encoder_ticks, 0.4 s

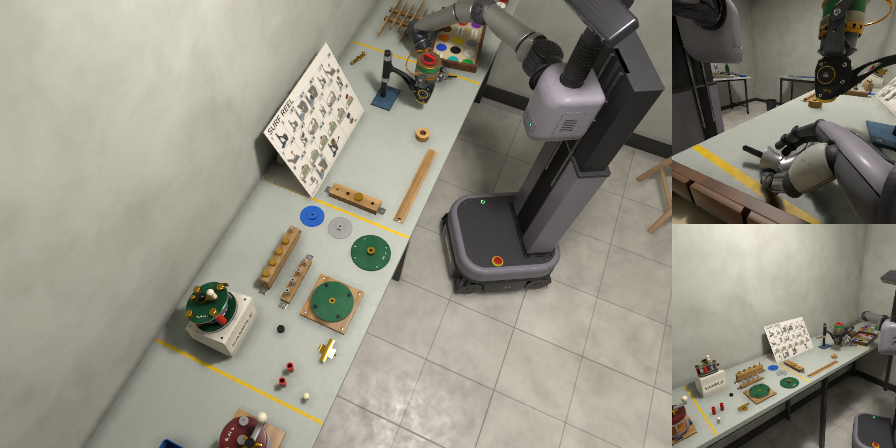R joints 98 65 24 54 -8 -105 -95, 301 -391 15, -67 37 -64, 37 92 15, 33, tips 13 16 105, 19 62 106, 5 63 106, -8 34 56. Torso joints 697. Base. Camera 820 1085 1515, -4 -50 -87, -100 8 0
3162,2789,2324,2664,1958,854,967,33,13,16,105,19,62,106,5,63,106,-8,34,56,697,0,0,2048

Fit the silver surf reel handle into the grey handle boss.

3161,2788,2324,2664,1958,854,965,21,13,22,105,20,55,106,5,57,106,-8,34,56,697,0,0,2048
